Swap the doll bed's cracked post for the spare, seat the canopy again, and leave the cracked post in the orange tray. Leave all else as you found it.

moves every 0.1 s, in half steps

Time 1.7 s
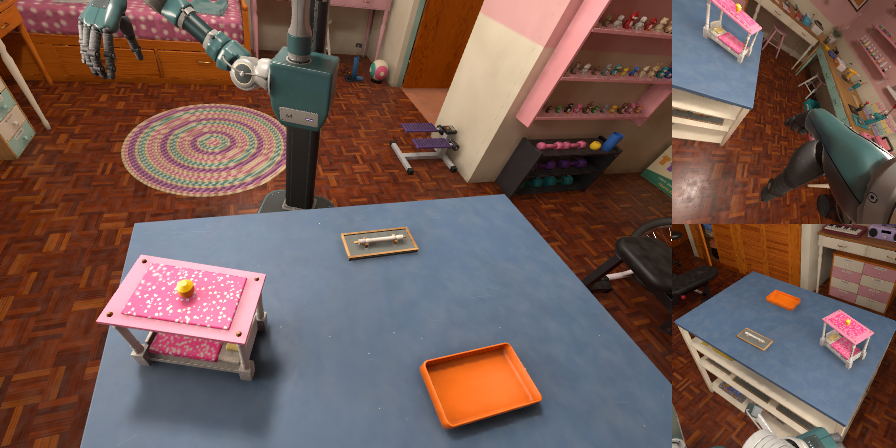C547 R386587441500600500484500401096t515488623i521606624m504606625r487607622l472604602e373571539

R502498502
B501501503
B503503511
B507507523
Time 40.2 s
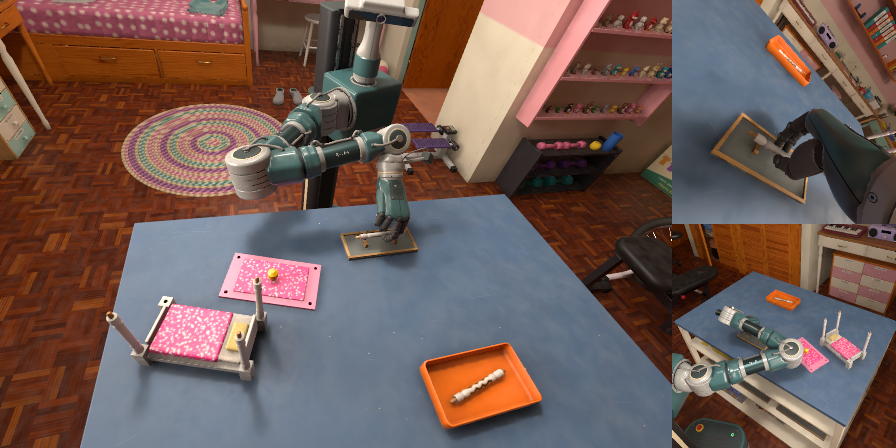C547 R551643379493599492525494403007t515534624i524556625m506557625r490541558l479540552e469610385

R472434492498508480500
R444446479498510472500
R420464467498510466500r499501499l500501499
R404474459496512462500
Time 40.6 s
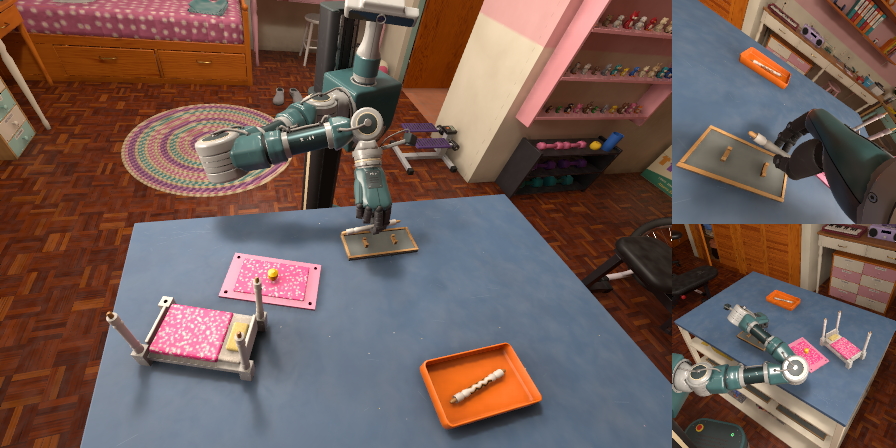C547 R539632372514599491516489402007t515534624i524556625m507557625r490542557l478542551e451611396

R400476459496512462500
R400478459496512462500
R400480457496512464500e411520635
R400482457496512464500
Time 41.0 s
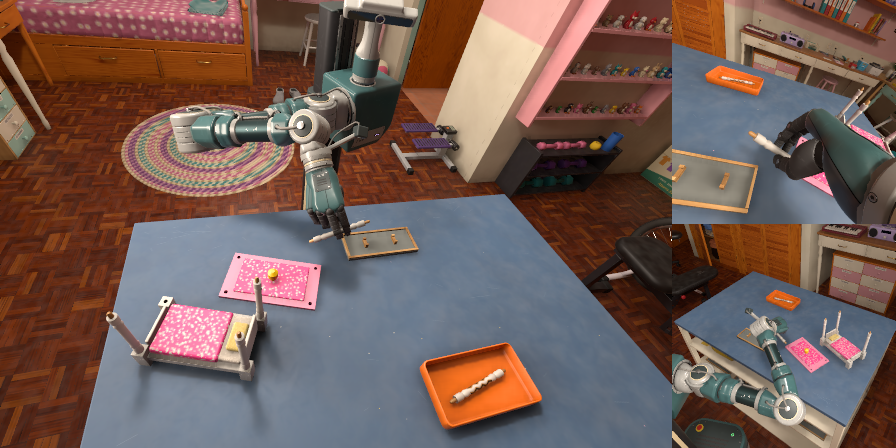C547 R518628363539591487504484401007t515534624i524556625m507557625r490542556l478542551e427614423

R400482457496512462500e453528618
R398480455496512462500e465528604
R398484455496512462500e479530584
R398486455496512464500e487530566
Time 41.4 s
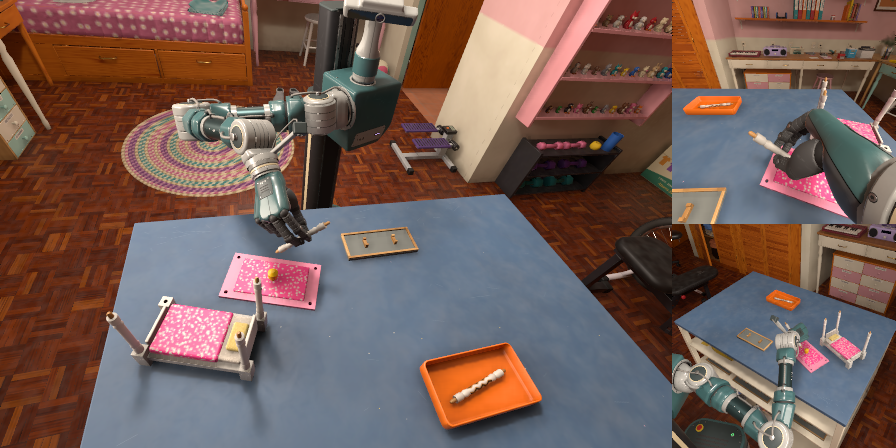C547 R497624352561577481490483402007t515534624i524556625m507557625r490542556l478542551e420620445

R398486457496512464500e493530550
R400486455496512464500e498532534
R400486455496512462500e502534518
R402486455496512462500e504534508
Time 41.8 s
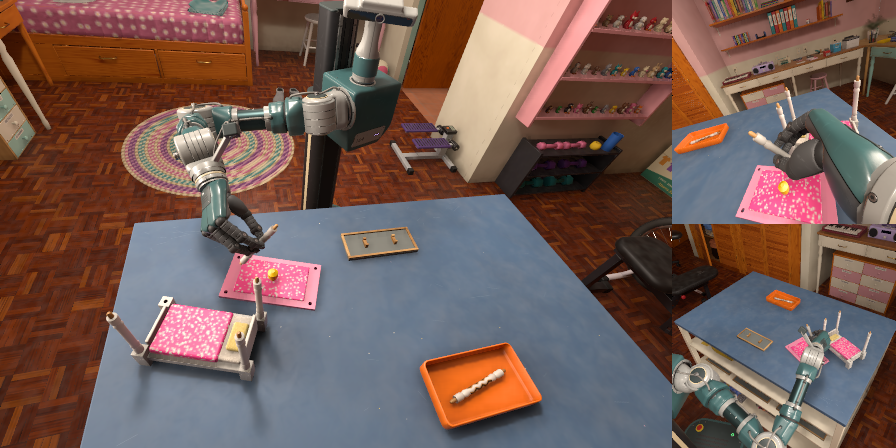C547 R475620342578557473478485404007t515534624i524556625m507557625r490542556l478542551e419627452

R402488457498512464500e508540492
R404488457498512464500
R404490455496512464500
R408490457496514464500
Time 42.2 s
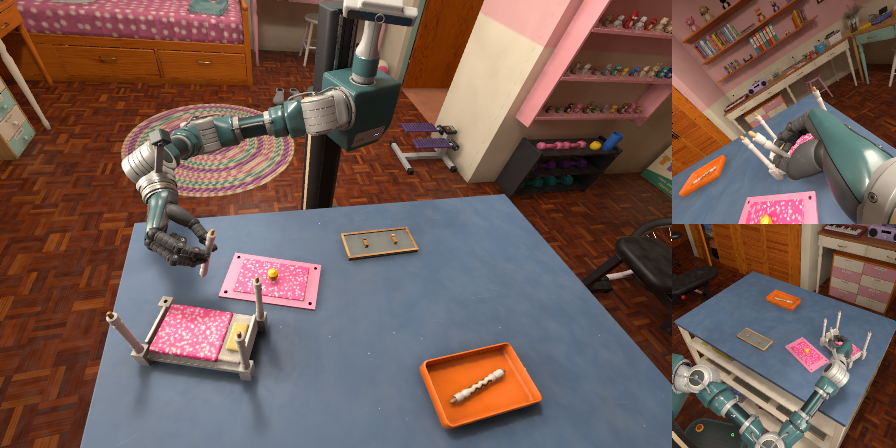C547 R454617332587534465466491406007t515534624i524556625m507557625r490542556l478542551e421634450

R412492459496512466500
R424494465498510470500
R436498471498510474500
R458500480498508480500
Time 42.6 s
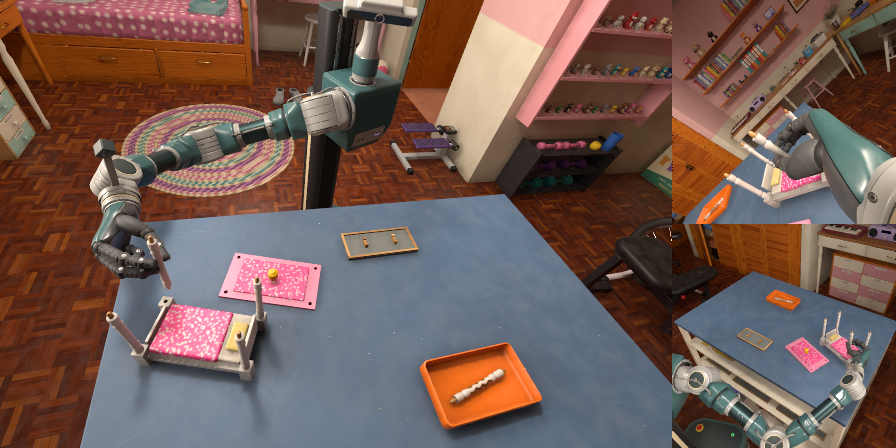C547 R439615324590514458458498409007t515534624i524556625m507557625r490542556l478542551e423638444

R474504488498506486500
R490502494
R498500500
hold
hold
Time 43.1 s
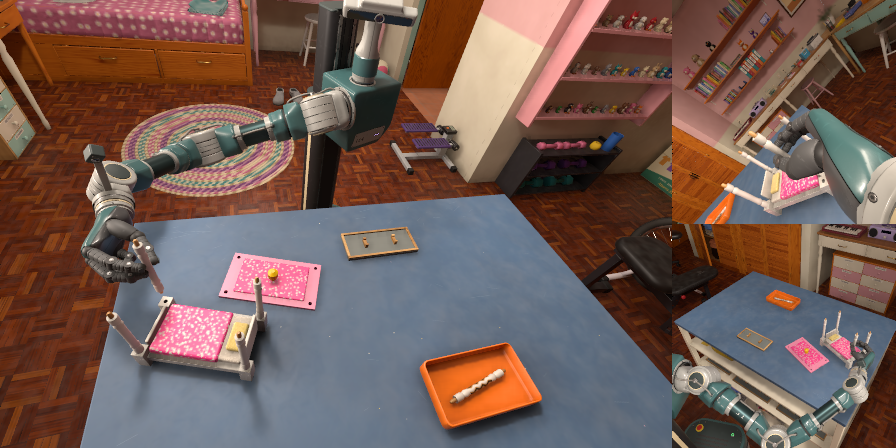C547 R436615323590510457457500410007t515534624i524556625m507557625r490542556l478542551e424639442

hold
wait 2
R502516500502500500500
R500532500504500500500
R500534500
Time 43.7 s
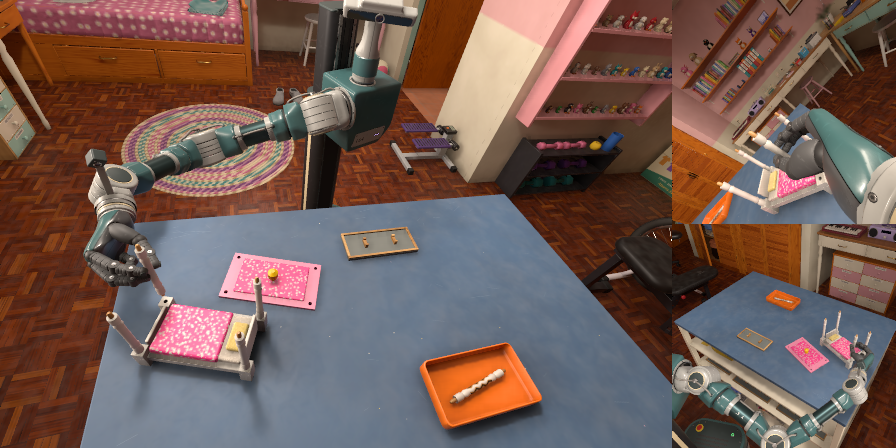C547 R436619323590511457456501410007t515534624i524556625m507557625r490542556l478542551e424640443

R502526500502500502500
R502514502
hold
hold
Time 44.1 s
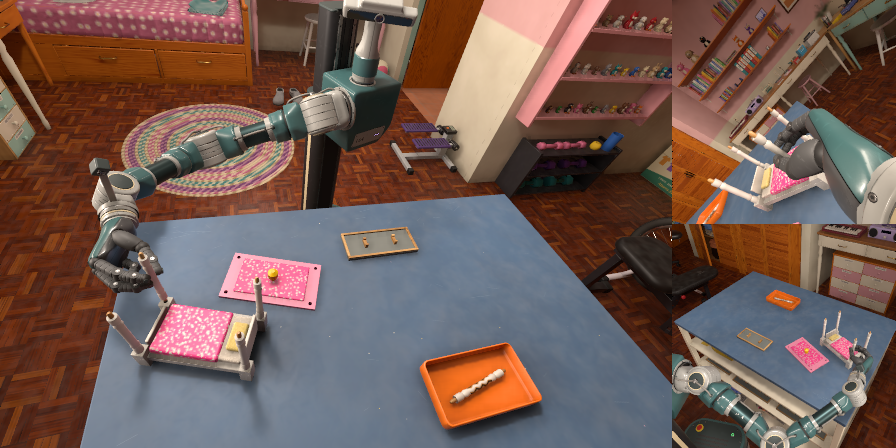C547 R436623323589512457456501410007t515534624i524556625m507557625r490542556l478542551e424641443

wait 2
R502500500
R502504500
R502506500
R502504500
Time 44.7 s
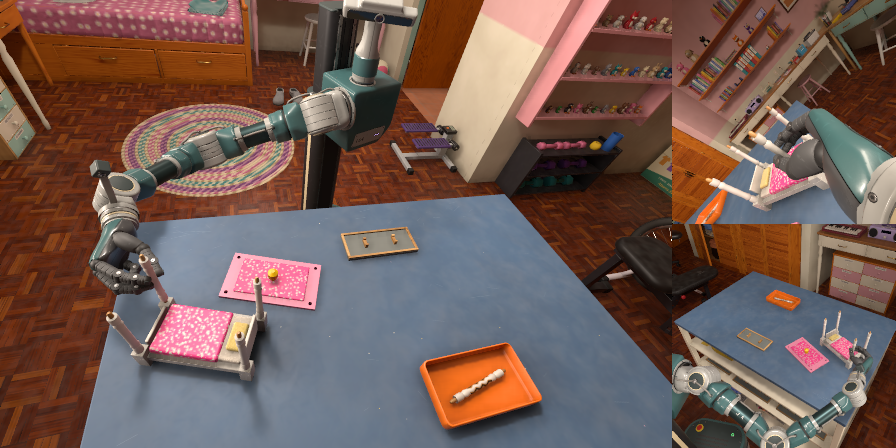C547 R436624322589512457457502410007t515534624i524556625m507557625r490542556l478542551e424641443

R502502502
R502502502
R502502502
R502502500
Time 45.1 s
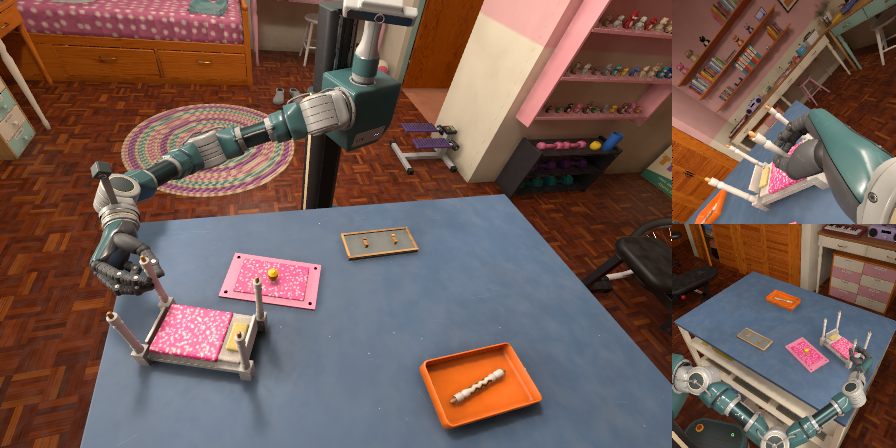C547 R436624322589512457456501410007t515534624i524556625m507557625r490542556l478542551e424642443

R502504502
R502504502
R502506502
R502508500
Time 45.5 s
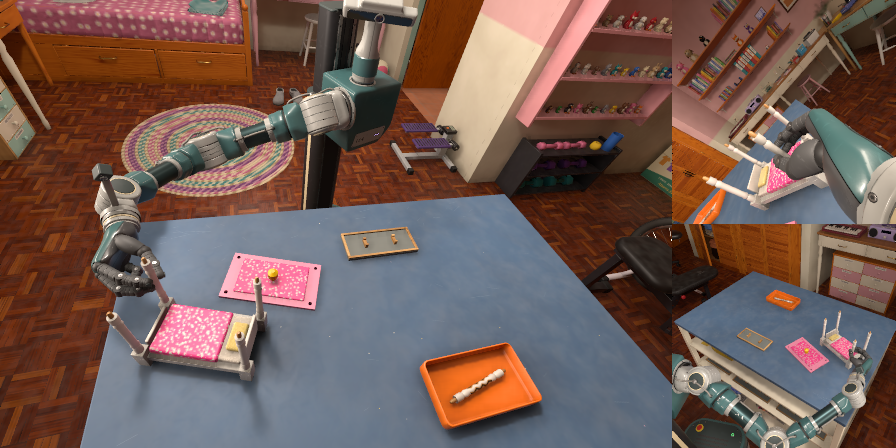C547 R436626322589512457457501410007t515534624i524556625m507557625r490542556l478542551e424642443

R502510500
R502508502
R502498502
hold
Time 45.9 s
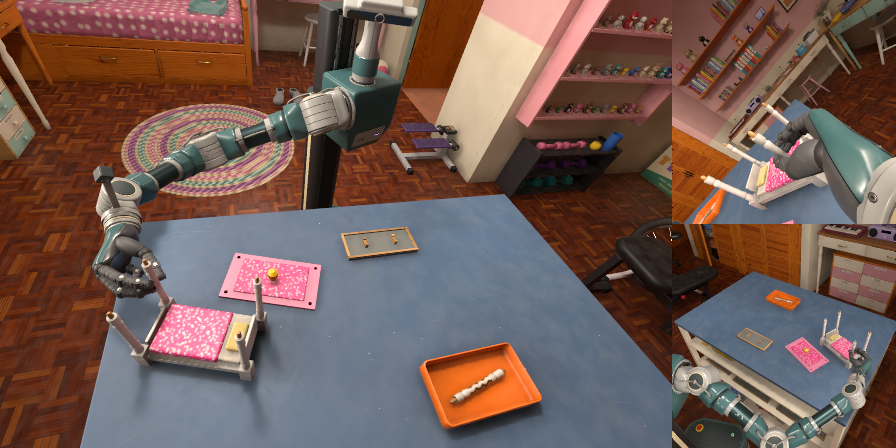C547 R436627322589512457456501410007t515534624i524556625m507557625r490542556l478542551e425643443

hold
hold
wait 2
Rt502510497i499495498m499494497r500501499
Rt501505499i499498499m500497499r500501500
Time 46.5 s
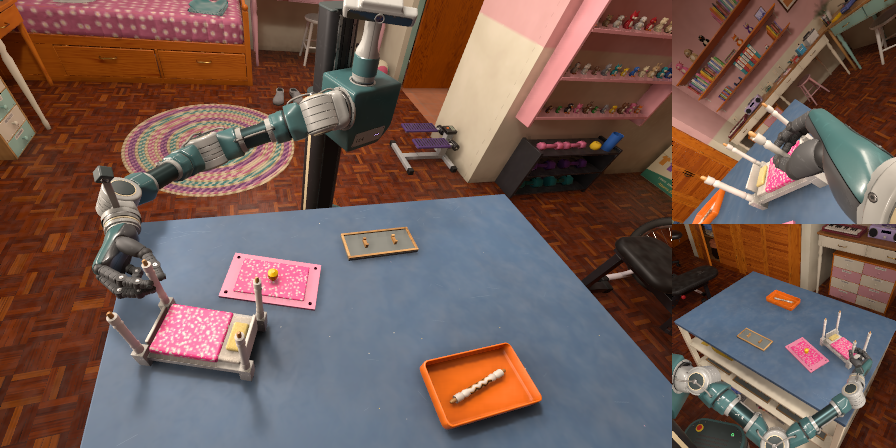C547 R436627322589512457456501410007t515534624i524556625m506557625r490543556l478542551e425643443

Rt500499500i500501500m501500500r500499500
Rm500501500r500499500
Rt500499500i500502500m500502500
Rt500498500i500502500m500503500
Rt500497500i500503500m500504500
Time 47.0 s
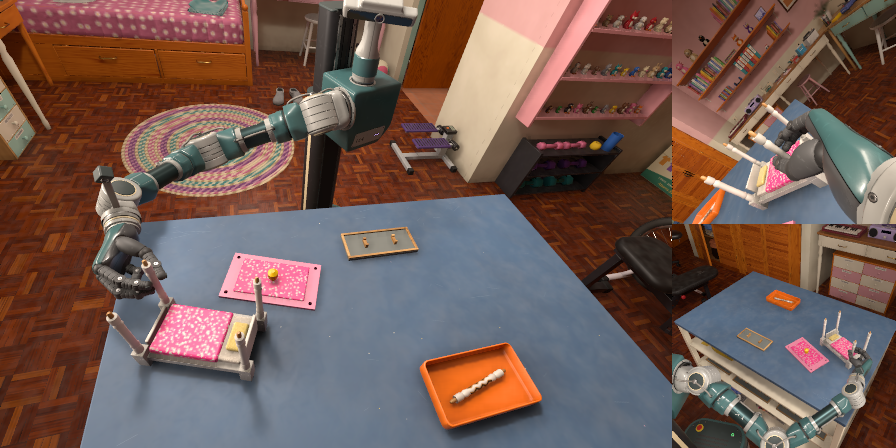C547 R436627322589512457456501410013t515532624i524559625m507560625r490542556l478542551e425643443

Rt500492500i500510500m500509500r500499504l500499501
Rt500492500i500511500m500510500l501498505
Ri500508500r500499507l500498504
Rl501499506
